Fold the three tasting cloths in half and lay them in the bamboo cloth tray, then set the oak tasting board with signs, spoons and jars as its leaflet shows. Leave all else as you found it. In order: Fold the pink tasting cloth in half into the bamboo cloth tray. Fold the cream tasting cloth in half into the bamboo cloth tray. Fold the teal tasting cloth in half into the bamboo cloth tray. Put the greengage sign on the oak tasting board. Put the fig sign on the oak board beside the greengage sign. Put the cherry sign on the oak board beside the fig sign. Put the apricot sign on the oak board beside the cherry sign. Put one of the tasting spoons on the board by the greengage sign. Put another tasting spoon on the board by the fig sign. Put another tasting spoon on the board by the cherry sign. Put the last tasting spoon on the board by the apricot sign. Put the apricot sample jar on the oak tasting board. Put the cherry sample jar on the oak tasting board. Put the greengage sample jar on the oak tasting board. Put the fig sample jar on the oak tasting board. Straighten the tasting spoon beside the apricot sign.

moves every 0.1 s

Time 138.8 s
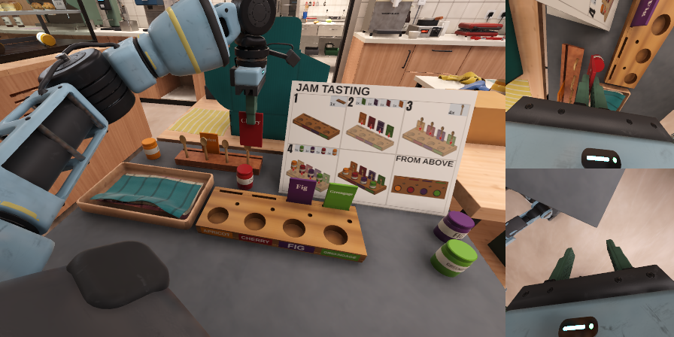C538 R596566213500600500590500543060e610525139 L500556366500600501480501402005e433526337 E540538

L514510456e496502500
L513511458
L511516467
L508522477
L507525482
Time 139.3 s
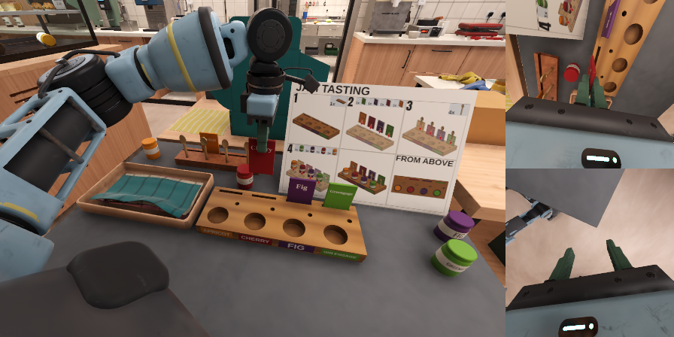C538 R596565213500600500590500543060e610525139 L506563347500600501480501402005e432528337 E540538

L506525484
L504520490
L501515497
L500512500
L500512500
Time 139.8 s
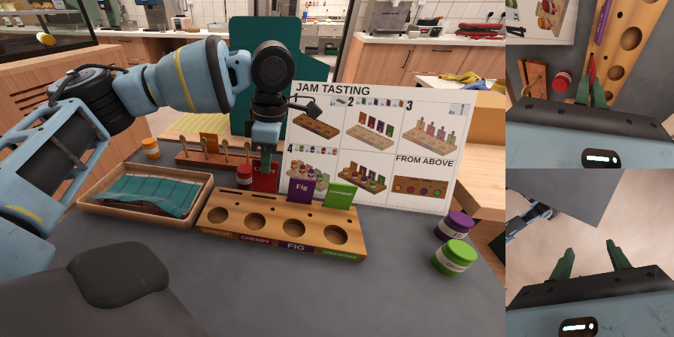C538 R596565213500600500590500543060e610525139 L507573343500600500480500402005e432532338 E540538

L500507500
hold
hold
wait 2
L500503500
L500506500e499499500
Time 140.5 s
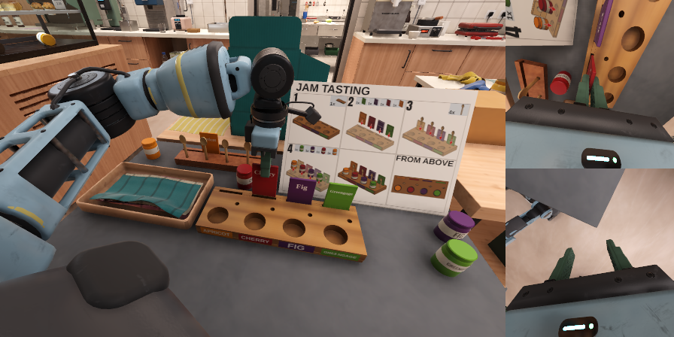C538 R596566213500600500590500543060e610525139 L507576343500600500480500402005e432533338 E540538

L500507501
L500506501
hold
hold
hold
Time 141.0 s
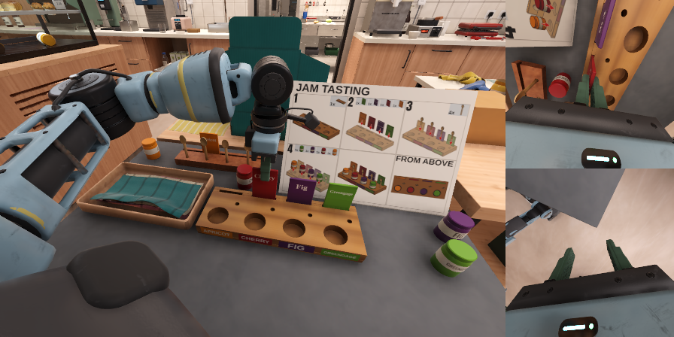C538 R596566213500600500590500543060e610525139 L508578343500600500480500402005e431534338 E540538

L500503500
L499506500
L499507500
L500506500
L500506500
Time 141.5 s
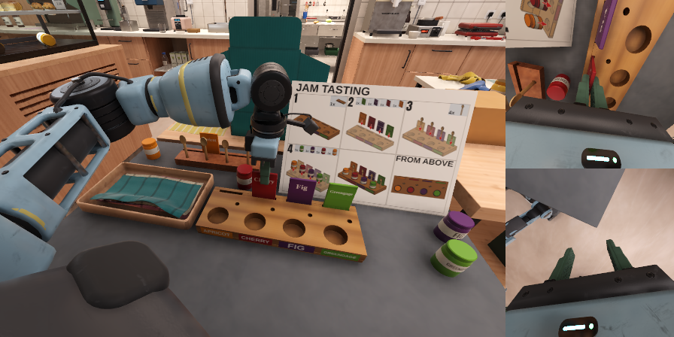C538 R596566213500600500590500543060e610525139 L507581343500600500480500402005e431535338 E540538

L500506500
hold
hold
L500501500500500500517
L500500500
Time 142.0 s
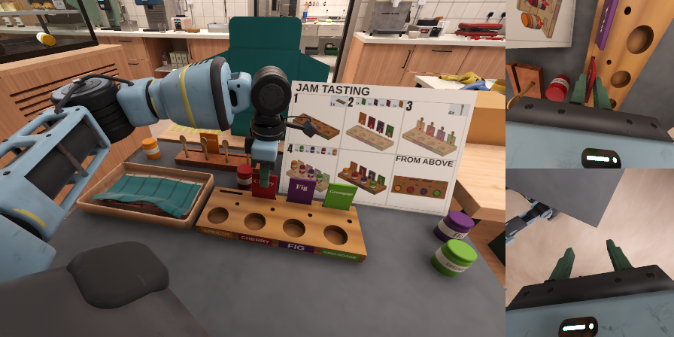C538 R596566213500600500590500543060e610525139 L507583343500600500480500402021e431536338 E540538

hold
L500497500
L500489500
L501480500
L501475500
